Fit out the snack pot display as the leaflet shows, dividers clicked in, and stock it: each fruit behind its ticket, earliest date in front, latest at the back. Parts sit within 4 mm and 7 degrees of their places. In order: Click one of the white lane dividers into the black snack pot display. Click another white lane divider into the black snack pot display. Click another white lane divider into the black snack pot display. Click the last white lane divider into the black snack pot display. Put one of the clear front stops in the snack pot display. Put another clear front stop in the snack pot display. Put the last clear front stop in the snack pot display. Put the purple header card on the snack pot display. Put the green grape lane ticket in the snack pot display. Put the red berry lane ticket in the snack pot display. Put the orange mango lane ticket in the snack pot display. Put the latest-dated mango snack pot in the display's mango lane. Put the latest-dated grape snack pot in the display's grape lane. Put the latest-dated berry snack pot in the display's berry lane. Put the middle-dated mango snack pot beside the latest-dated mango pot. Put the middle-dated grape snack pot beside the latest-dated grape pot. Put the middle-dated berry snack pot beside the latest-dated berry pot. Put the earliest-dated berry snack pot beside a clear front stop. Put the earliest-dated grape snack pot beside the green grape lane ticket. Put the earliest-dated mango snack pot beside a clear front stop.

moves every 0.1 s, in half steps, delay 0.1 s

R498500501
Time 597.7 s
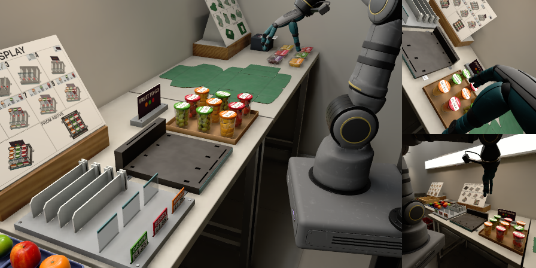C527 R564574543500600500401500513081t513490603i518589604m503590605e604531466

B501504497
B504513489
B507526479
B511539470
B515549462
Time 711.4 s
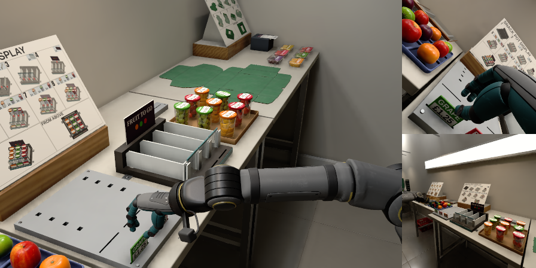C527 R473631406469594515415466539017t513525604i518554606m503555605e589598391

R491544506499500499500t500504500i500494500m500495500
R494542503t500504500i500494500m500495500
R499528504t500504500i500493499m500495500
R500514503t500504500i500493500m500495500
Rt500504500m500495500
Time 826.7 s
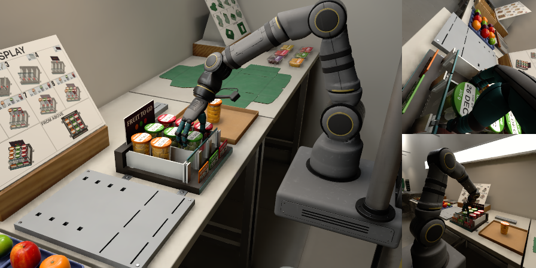C527 R498628499498600501430499429061t513501604i518575605m503575605e580543498

hold
R499498501
R499496501
hold
R501496501
hold
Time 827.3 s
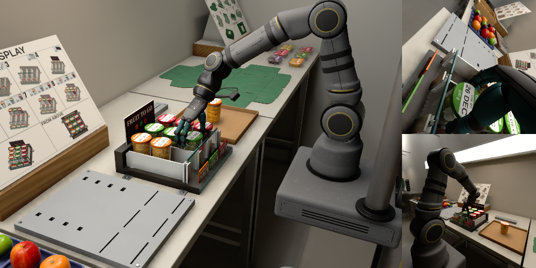C527 R498628499497600501430499429065t513500604i518578605m503578605e580543498

hold
hold
R500466503i500501500
R501438513
R510430547500502500500
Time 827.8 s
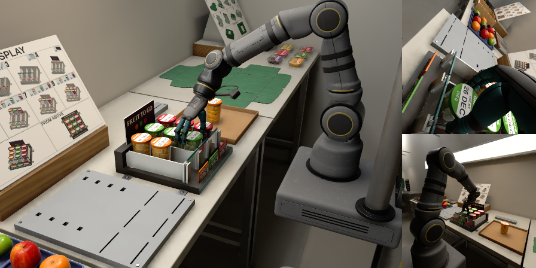C527 R498625499498600501430499429066t513500604i518578605m503578605e580543498

R521448586499504499500
R528472616499504499500
R532488629499506499500
R532496634
R532500634500506497500
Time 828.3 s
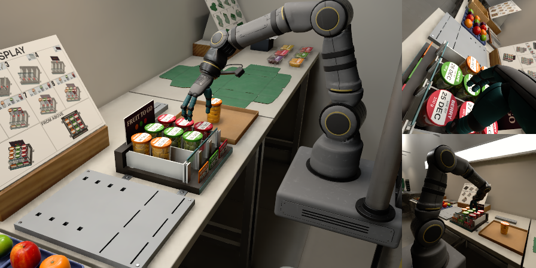C527 R503616519498600500428498431066t513500604i518578605m503578605e583543500

R532500634501506499500
R534500633501506499500
R535500634501506499500
R535500634500506497500
R532500634499506499500
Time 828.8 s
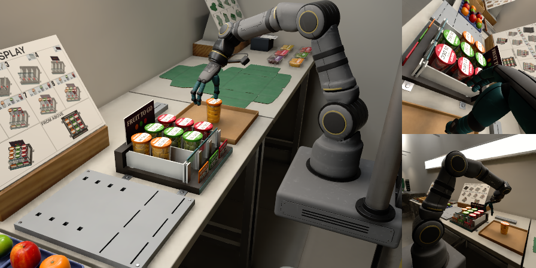C527 R510616548499600500425499434066t513500604i518578605m503578605e577547510

R531502630499506499500
R527512612
R522520588501504499500
R515518552
hold
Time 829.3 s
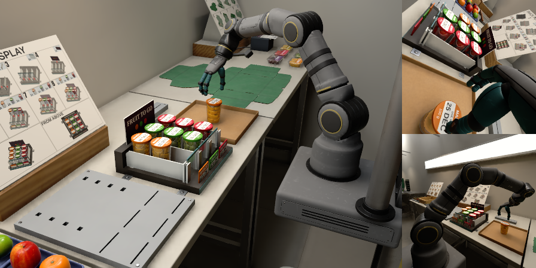C527 R516618573500600499423500436066t513500604i518578605m503578605e572556525

R501502507
hold
hold
R499526499
R497550500500502500500t500505500i500497500m501497500
R497566500t500507500i500494500m501495500
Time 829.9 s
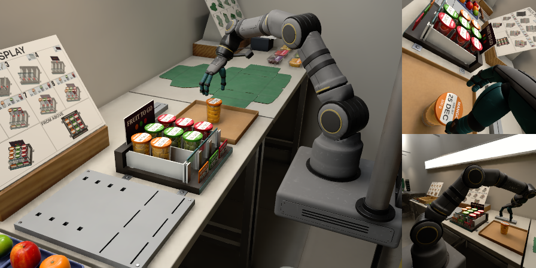C527 R516620575500600500423500437066t513500604i518578605m503578605e572558527

R499558501t500507500m500495500
R501540501t500506500i500494500m500495500
R500522500t500501500i500495500m500495500
R500510500i500499500m500495500
Rm500495500
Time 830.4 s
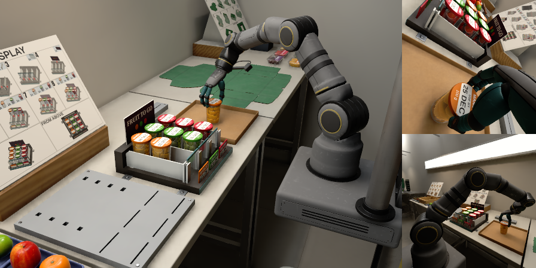C527 R516631575500600500422500437053t513507604i518572605m504572605e571560529

Ri500501500m500495500
Rt500506500i500496500m500499500
Rt501515499i500491499m500497499
Rt501522498i500486499m500495499
R500500500t501521498m500493499
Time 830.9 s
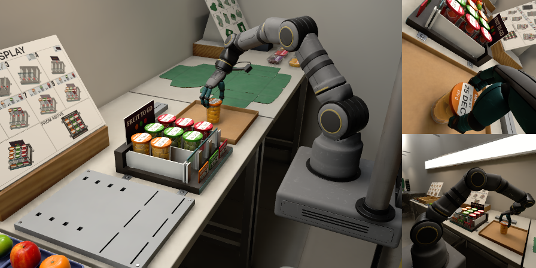C527 R516631575500600500422500437049t513508604i518570605m503569605e571560529

Rt501522497i499485498m500491498
Rt501521497
hold
R500500500
hold
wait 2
